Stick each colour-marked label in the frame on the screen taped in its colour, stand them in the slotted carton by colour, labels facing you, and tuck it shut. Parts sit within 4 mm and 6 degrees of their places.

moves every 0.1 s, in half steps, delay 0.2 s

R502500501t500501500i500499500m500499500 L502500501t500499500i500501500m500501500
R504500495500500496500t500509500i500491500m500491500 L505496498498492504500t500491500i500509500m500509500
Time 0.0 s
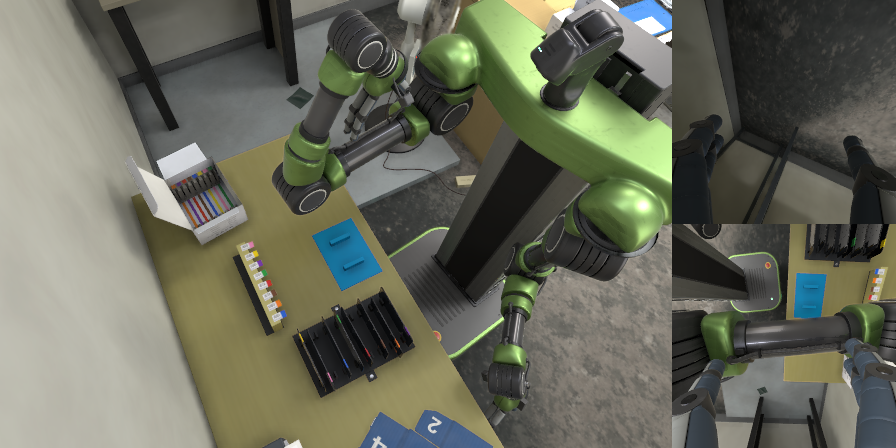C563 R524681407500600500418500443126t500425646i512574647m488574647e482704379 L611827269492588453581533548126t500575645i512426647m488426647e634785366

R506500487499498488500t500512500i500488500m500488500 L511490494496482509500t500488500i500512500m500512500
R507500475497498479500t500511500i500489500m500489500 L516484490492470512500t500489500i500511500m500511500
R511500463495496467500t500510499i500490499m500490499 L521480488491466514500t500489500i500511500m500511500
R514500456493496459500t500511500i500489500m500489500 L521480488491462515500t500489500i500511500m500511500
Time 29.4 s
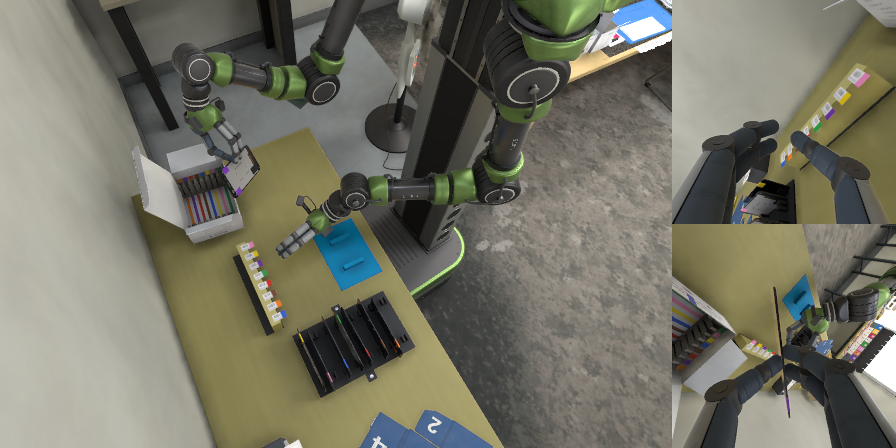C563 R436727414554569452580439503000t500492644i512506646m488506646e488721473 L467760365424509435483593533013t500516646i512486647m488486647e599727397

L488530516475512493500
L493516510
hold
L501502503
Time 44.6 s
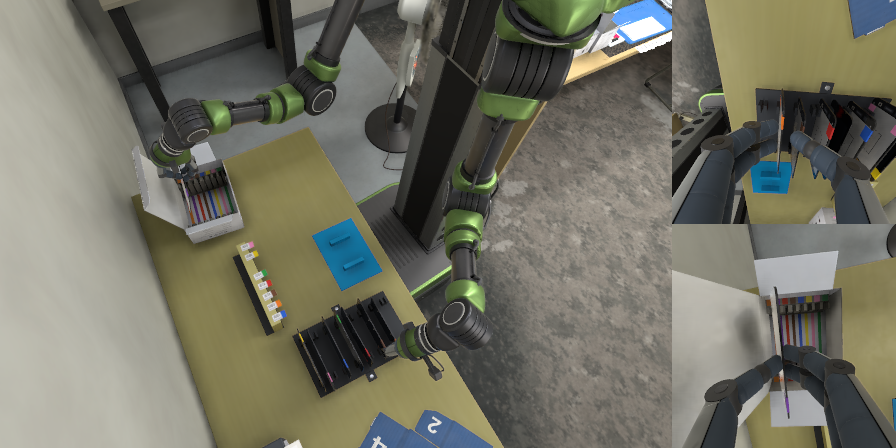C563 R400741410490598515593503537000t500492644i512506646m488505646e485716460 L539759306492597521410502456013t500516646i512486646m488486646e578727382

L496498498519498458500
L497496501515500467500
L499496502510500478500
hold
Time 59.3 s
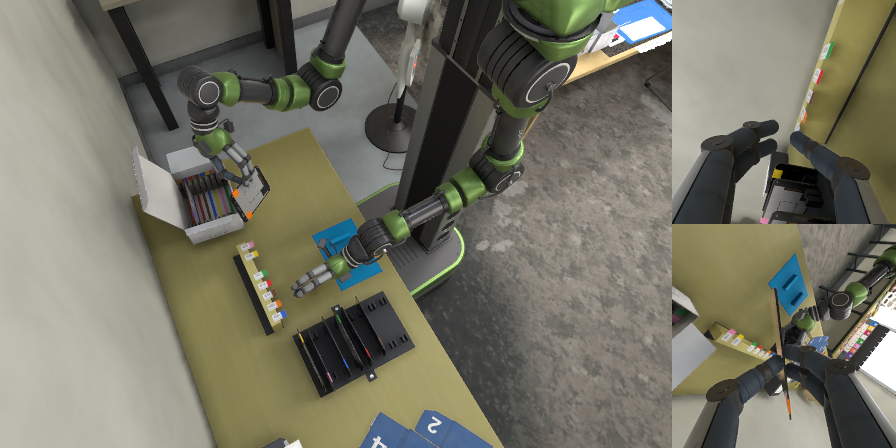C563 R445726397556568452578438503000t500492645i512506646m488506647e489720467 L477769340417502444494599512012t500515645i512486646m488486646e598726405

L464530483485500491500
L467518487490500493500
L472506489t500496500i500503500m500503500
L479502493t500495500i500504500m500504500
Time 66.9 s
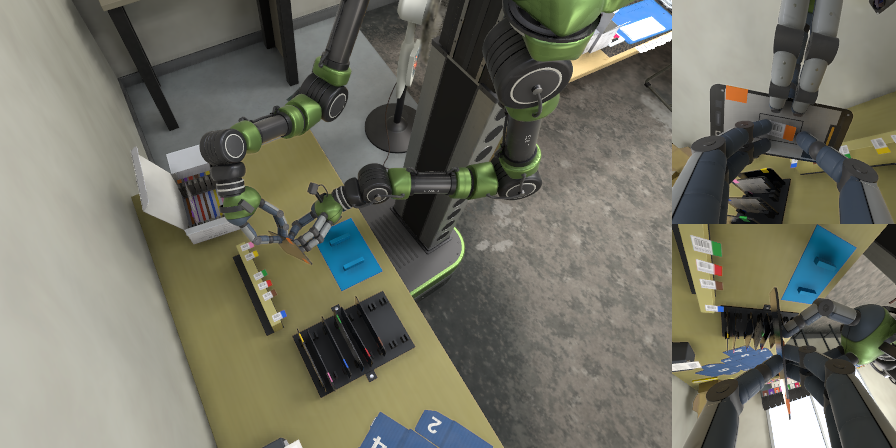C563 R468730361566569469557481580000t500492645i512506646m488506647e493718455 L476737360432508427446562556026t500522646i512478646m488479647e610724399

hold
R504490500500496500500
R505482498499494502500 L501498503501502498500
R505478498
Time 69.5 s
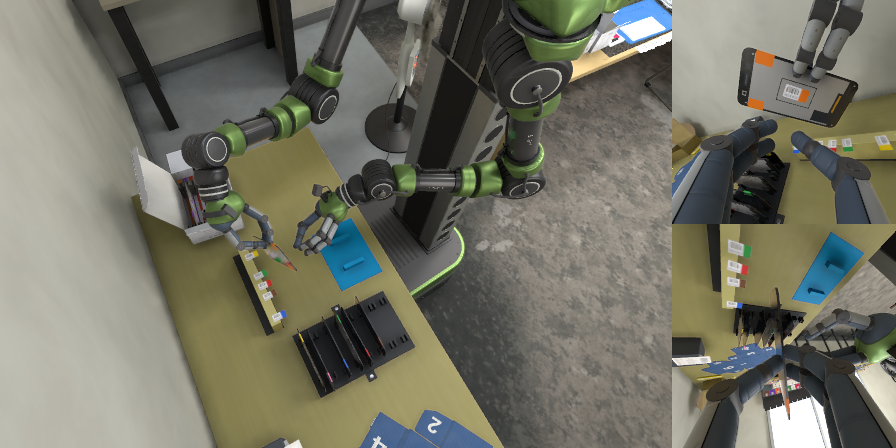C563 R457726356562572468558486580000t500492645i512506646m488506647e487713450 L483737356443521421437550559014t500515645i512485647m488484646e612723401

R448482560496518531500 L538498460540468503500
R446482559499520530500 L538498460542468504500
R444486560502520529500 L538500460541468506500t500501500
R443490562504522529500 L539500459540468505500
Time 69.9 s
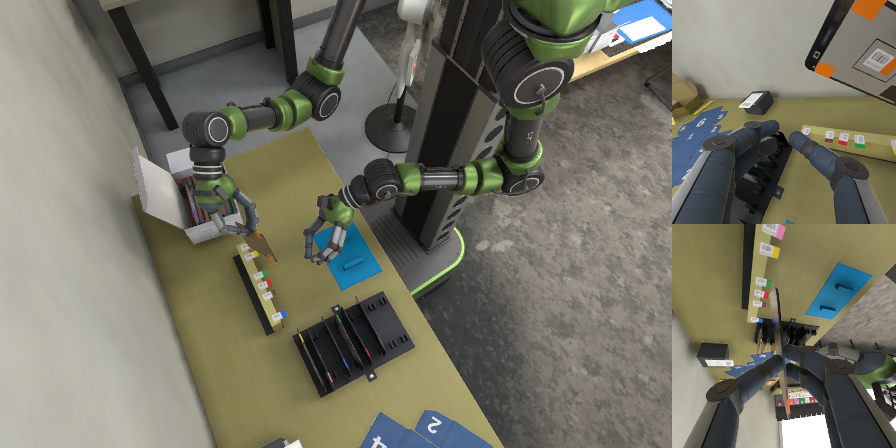C563 R448723365545581461567498574000t500492645i512506646m488506647e489716456 L490737350456538419426535557012t500515646i512486647m488486646e610724403

R443492562507522528500 L539502459540468505500
R441494561510522527500 L539504459540468503500
R441498561511522525500 L539506459540468503500
R440502558513522524500 L539506459540468505500
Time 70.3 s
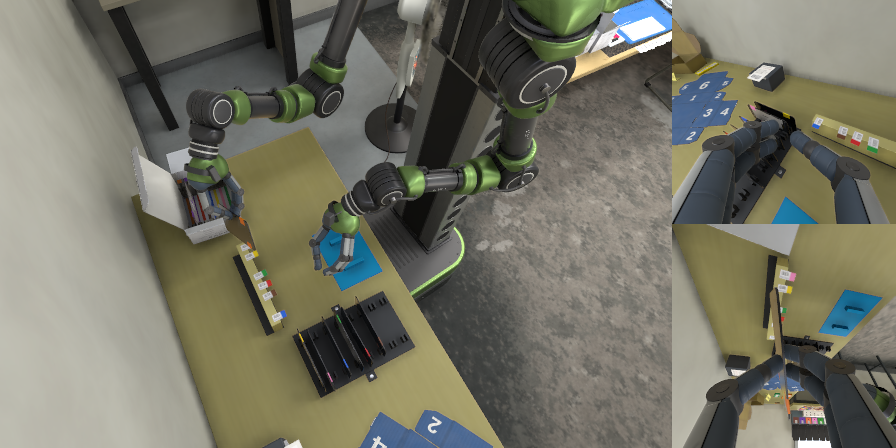C563 R438722374527587459575508566000t500492645i512506646m488506647e490719461 L496738343469556423415520549012t500515646i512486647m488486647e606724406

R440506558516522523500 L540508457540468505500
R440510558517522521500 L540510457540468505500
R441514556519520520500 L538512456540468505500
R439518555520520518500 L540514457540468503500
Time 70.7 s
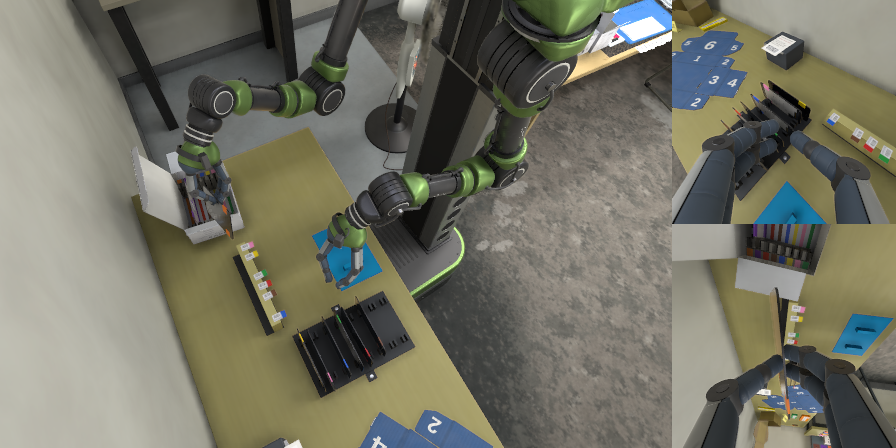C563 R428723384510593464581514557000t500492645i512506646m488506647e491720463 L502739336480572433407508536013t500516646i512486647m488486647e600726408

R440522554524520515500 L540514457540468503500
R439526551525520514500 L540516457540468503500
R440530549527520513500 L540518457540468505500
R441534547528518511500 L539518454540468505500
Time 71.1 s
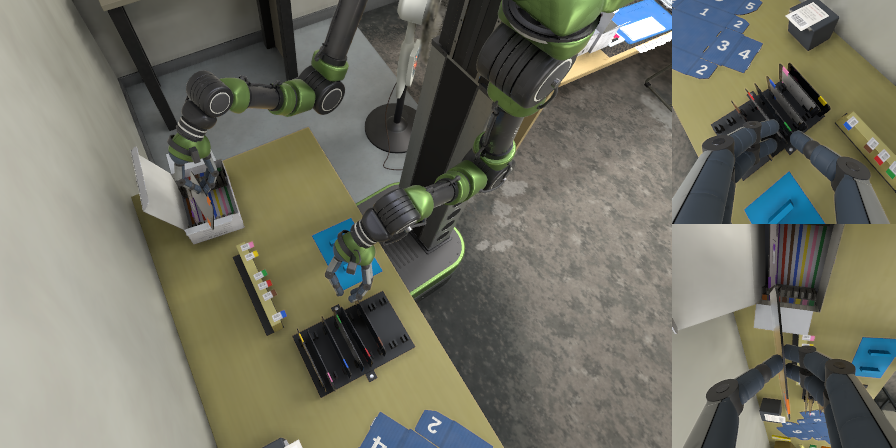C563 R418726392499596472585516550000t500492645i512506646m488506647e491720464 L508742330488584446403500522013t500516646i512486647m488486647e594727407

R444540545531516510500 L541520455540468505500
R445544543532514506500 L541522455540468503500
R446546541533514504500 L541524455540468503500
R450544536532512502500 L541524455540468503500
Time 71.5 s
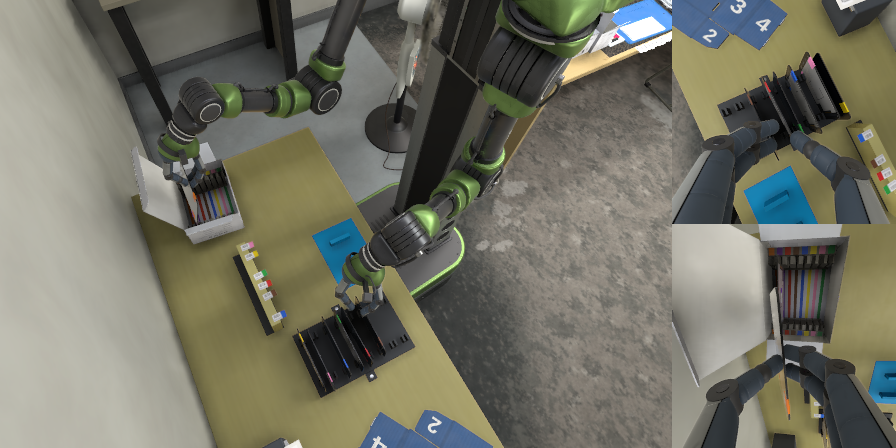C563 R407732400490599490589513543000t500492645i512506646m488506647e488718462 L515746322494594468400494501013t500516646i512486647m488486647e585728401

R456542533530510501500 L541526455540468505500
R469530523524506500500 L541528455540468505500
R482518516515504500500 L541530455540468505500
R492506507 L542530453540468505500
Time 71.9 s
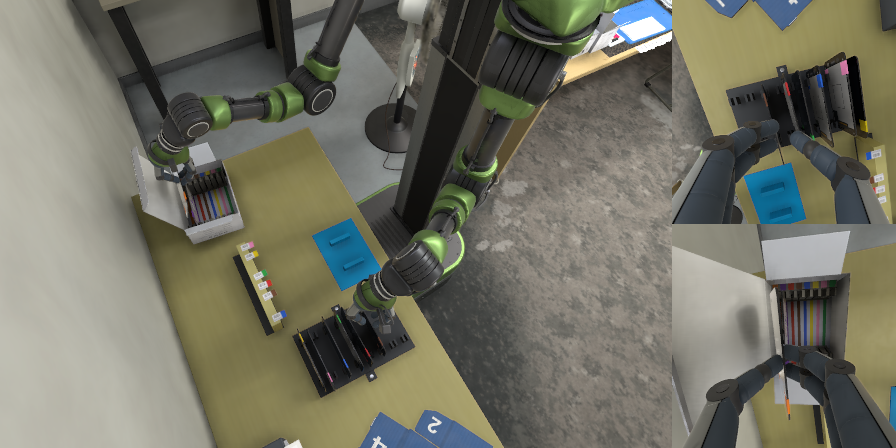C563 R399740407490599509592506539000t500492645i512506646m488506647e484716459 L521751315495599489402493482013t500516646i512486647m488486647e580728394

R498502504 L541532455540470505500
L537528462536474503500
L529524471528480502500
L519514482517486501500
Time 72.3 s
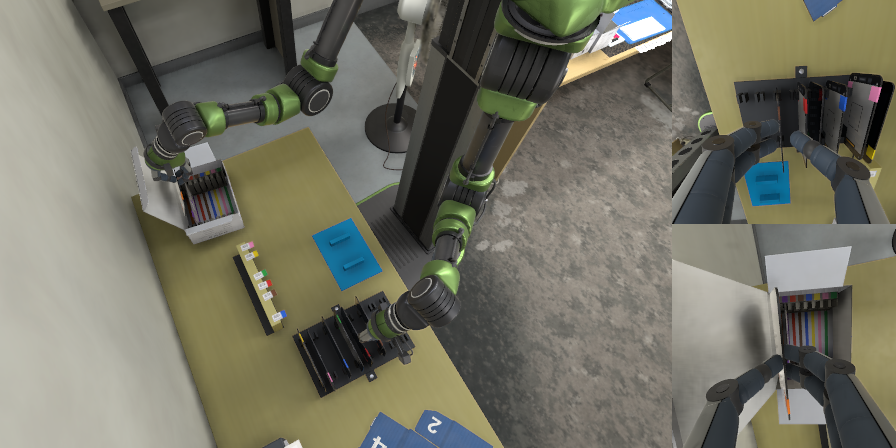C563 R397742408490598514593505538000t500492645i512506646m488506647e483715458 L528756308492599511407497464013t500516646i512486647m488486647e577727384

hold
hold
L501498503
hold
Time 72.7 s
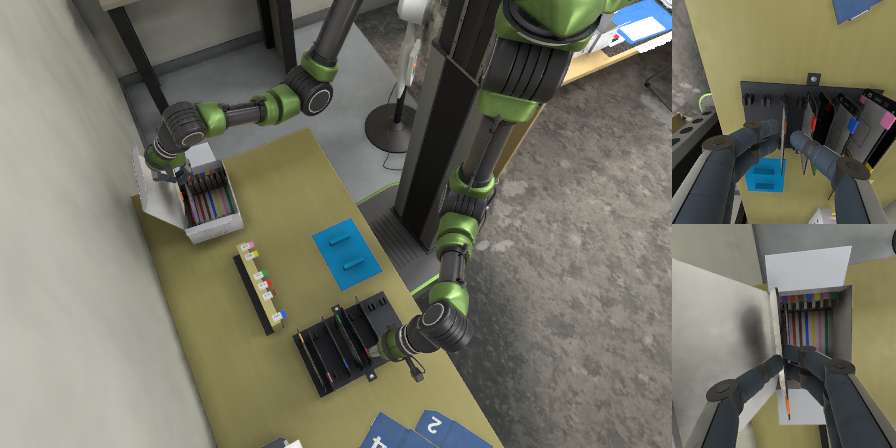C563 R397742408489598514592505538000t500492645i512506646m488506647e483715458 L531758305490597520410500457013t500516646i512486647m488486647e577727381

hold
R501514503 L501508503
R501532503 L501516503
R501558503 L501528503
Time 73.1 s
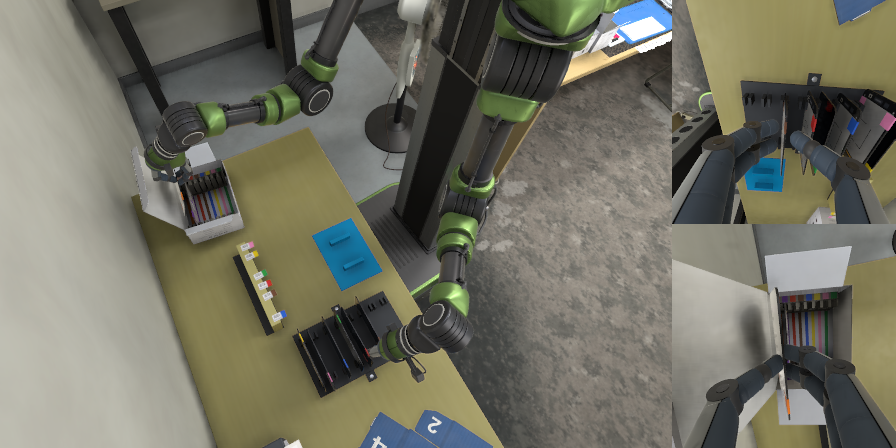C563 R397742408489598514592505538000t500492645i512506646m488506647e483715459 L531759305490597520410500457013t500516646i512486647m488486647e577727381

R501574503 L502534501497498501500
R501572498 L502538501
R500562496 L504538502
R499550493496500498500 L501536503
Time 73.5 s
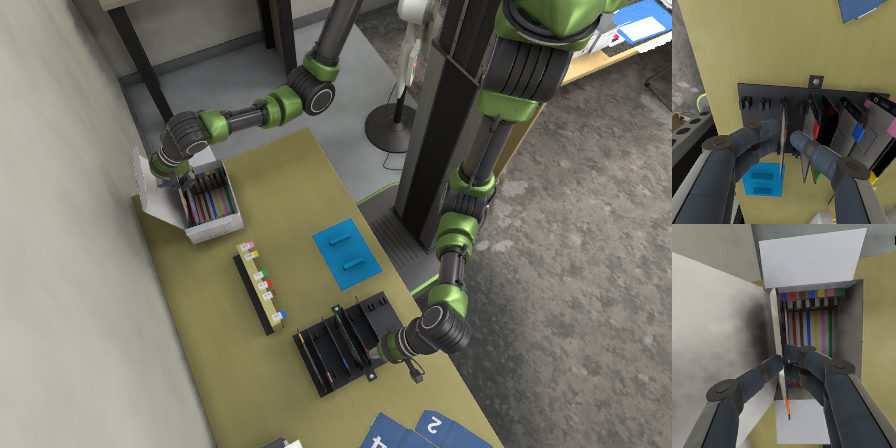C563 R397752408490598514593504538000t500492645i512506646m488506647e485716460 L531764305490598520410499456013t500516646i512486647m488486647e577727383

R497542497492500498500 L501530503t500495500i500504500m500504500
R490536507481500493500 L499520502i500505500m500505500
R486530516472500489500 Lt500495500i500505500m500505500
R486522516474500490500 Lt500495500i500505500m500505500
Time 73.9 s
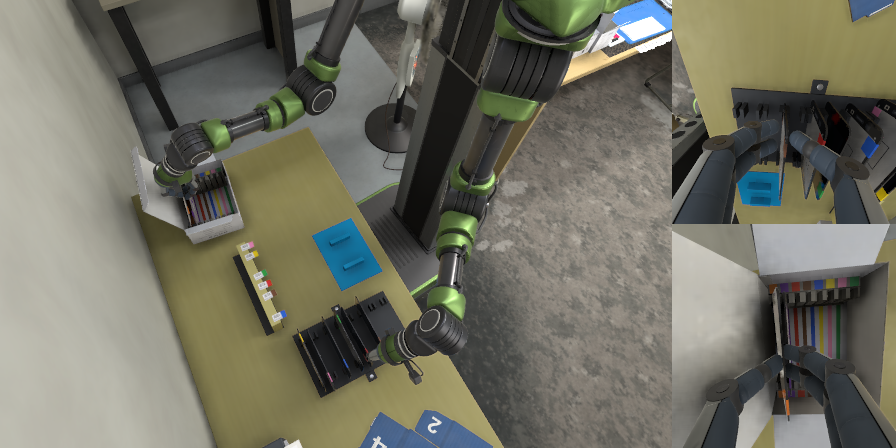C563 R396760407491599510593505537000t500492645i512506646m488505646e485717461 L531769305490598519410499456007t500512646i512488647m488488647e577727384

Lt500495500i500505500m500505500
Lt500495500i500505500m500505500
Lt500495497i500504498m500503498
Lt500487493i500510495m500509495
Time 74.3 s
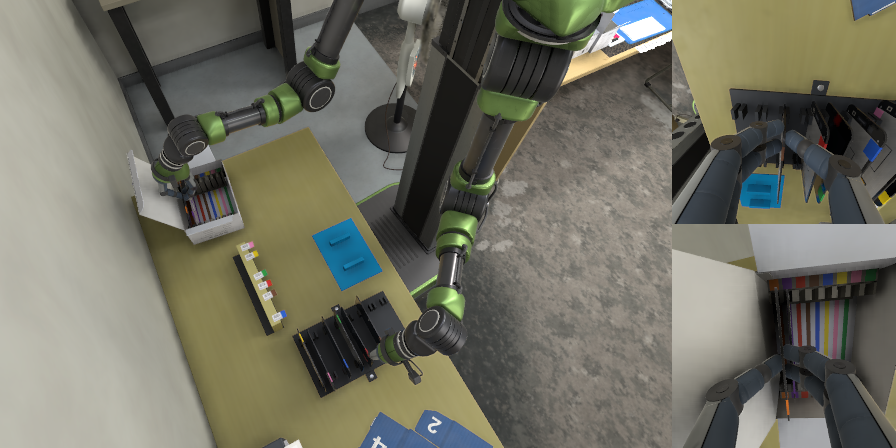C563 R395762408495600499593505537000t500492645i512506646m488505646e484717464 L531770305490598519410499456000t500509646i512492648m488492647e577727384

Lt500480488i500516491m500515492
Rt500510496i500492497m500491496 L502490501t500480488i500517491m500516492
R503500503t500501500i500499500m500499500 L502474501500498500500t500480488m500516492
R503498503t500499500i500501500m500501500 L502452501502498501500t500480489
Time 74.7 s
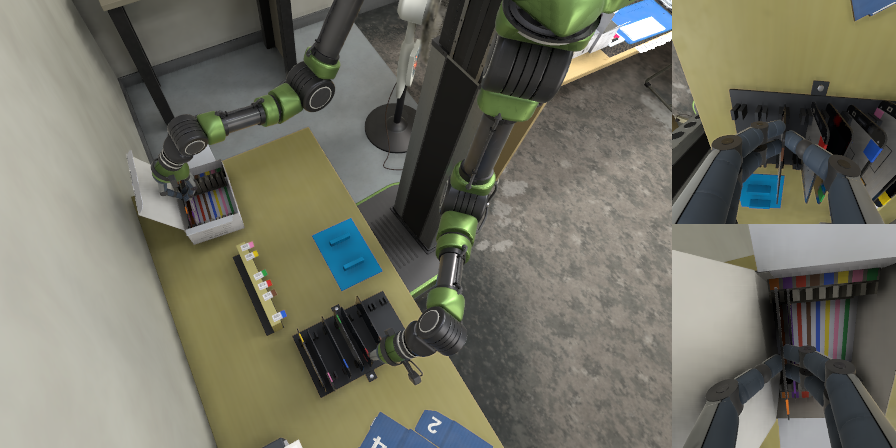C563 R394763408495600499593505537000t500492645i512506646m488506646e484717464 L531770305490598519410499456000t500507645i512493646m488493646e577727384

R503496503t500498500i500503500m500503500 L501428503t500481489
R507474503t500497499i500503499m500503499 L499404502
R519432507499502502500i500503500m500503500 L498382504
R540406503496504505500t500493499i500508500m500509500 L487382514497504503500
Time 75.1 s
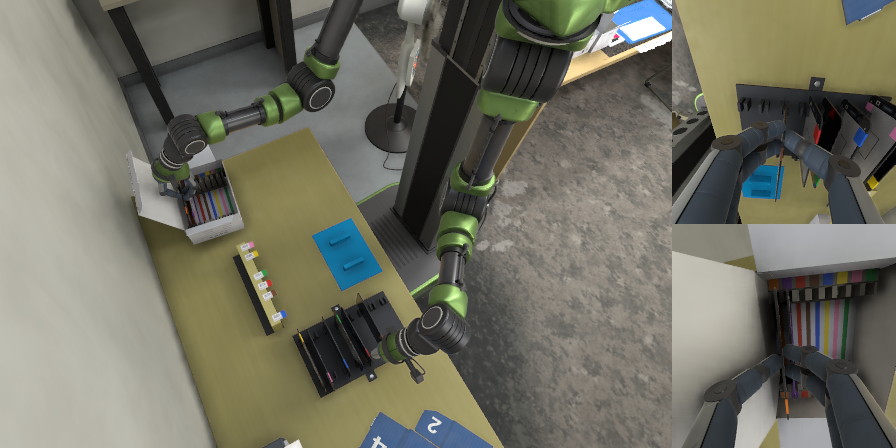C563 R395762408495600499593505537003t500489645i512508646m488508646e485718464 L531760305489597520411499455000t500507644i512493646m488493646e577727382

R568404496490508508500t500494500 L470398532490508508500
R593418486486510511500t500496501 L450424550485514513500
R609432480483514514500 L435448565479518517500
R616442472480516515500 L424462573478522519500
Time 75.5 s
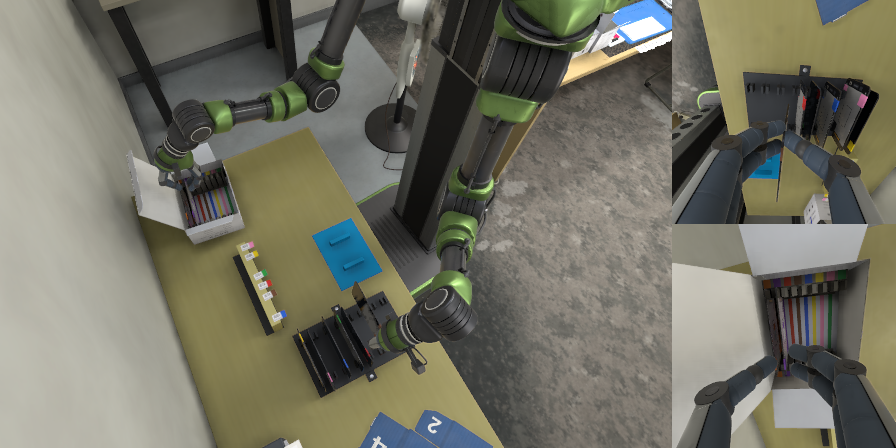C563 R403748407491599495594510533016t500483645i512515646m488516646e491720466 L526743308487598516409494459000t500507644i512493646m488493646e576727381

R621450468479516517500i500501500 L417468578475524521500
R622454464477516516500 L415470579475524521500
R623456462476516518500 L415472579475522521500
R622458460476518518500t500499500 L417474578475522521500
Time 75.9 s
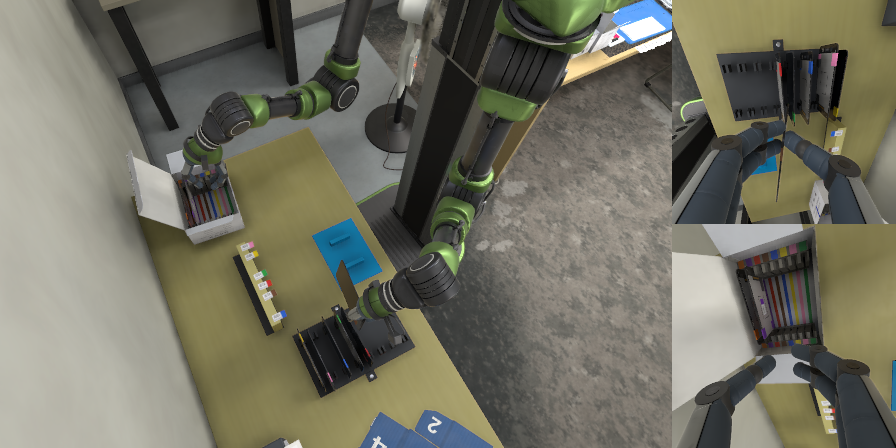C563 R422739402481597485595522523017t500482646i512516646m488517646e504725471 L513737320478597504406480472000t500507644i512493646m488493646e577728390

R621460457476518519500 L417474578474522523500
R621462453474518519500 L417472578474524523500
R621466448474518519500 L417472578474524523500
R622470446474520519500 L417472578476524522500
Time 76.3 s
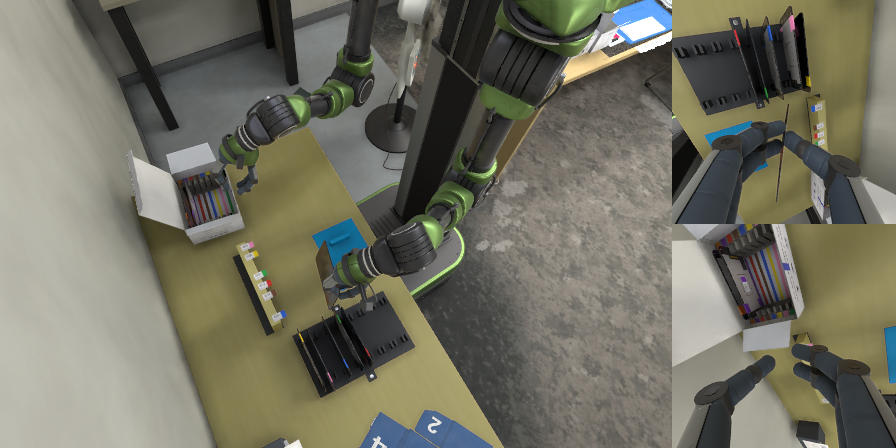C563 R442732394468591474593535510018t500482646i512517646m488517646e514727477 L499733332467594493407466488000t500507644i512493646m488493646e581728397

R619474443473520520500 L417474578476524522500
R619478438472520522500 L415474578475524521500
R617482433472520522500 L415474578474522523500
R606484437473518520500 L425476571476520522500
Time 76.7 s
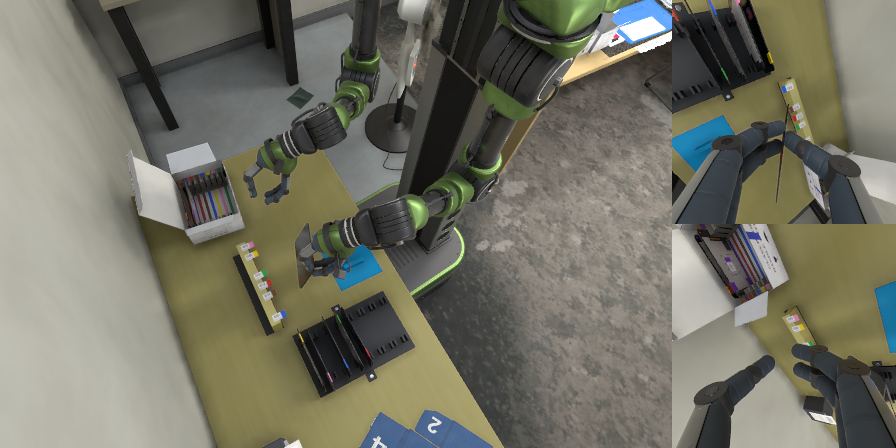C563 R458728386457584467590544495018t500482646i512517646m488517646e517728479 L487729343456589487410456504000t500507644i512493646m488493646e584728399

R589488446477516516500 L438480562481518518500
R563494463483512512500 L457484544488514512500
R536496479 L475490526492508507500
hold
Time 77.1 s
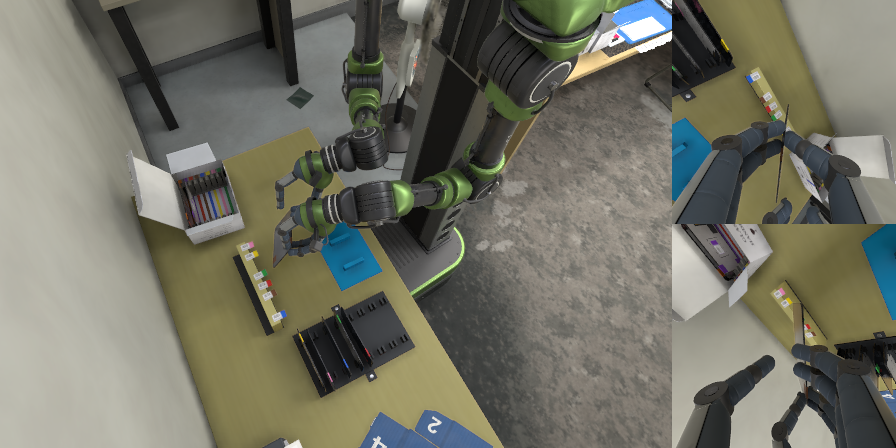C563 R476726375443572460582553478018t500482646i512517646m488517646e521727474 L474726354445581481417448521000t500507644i512493646m488493646e586728400

hold
R502498501
hold
R500500500 Lt500482490i500517491m500517491
